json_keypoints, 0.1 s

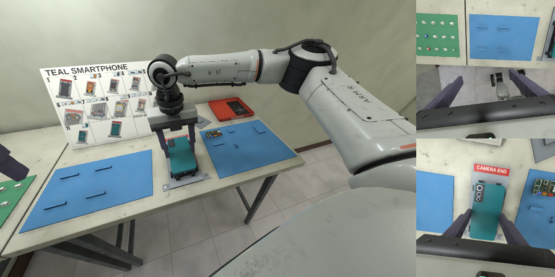R 481 -112 53, 0 0 -100, -19 -98 0, 77. L 418 249 208, 0 0 -100, 0 -100 0, 128. Head -28 42. Camera 144 -40 408, 65 -35 -67, -48 -88 0
{"right": {"points": [481.4, -112.2, 173.3, 490.4, -63.9, 53.6, 472.4, -159.4, 53.1]}, "left": {"points": [418.4, 248.8, 327.7, 418.5, 174.8, 207.7, 418.3, 322.8, 207.7]}, "head": [-0.497, 0.733]}

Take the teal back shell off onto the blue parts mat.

{"right": {"points": [480.9, -113.0, 179.3, 489.0, -69.6, 59.5, 472.9, -155.4, 59.2]}, "left": {"points": [418.3, 248.7, 327.9, 418.5, 174.7, 207.9, 418.3, 322.7, 207.9]}}
